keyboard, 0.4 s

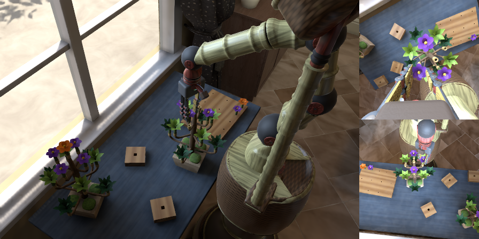R 68 958 883, 1 100 0, 81 -1 58, 36. Base. Camera 1390, 2 75 66, 100 -3 0

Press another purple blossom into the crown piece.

> f16 s1 x6
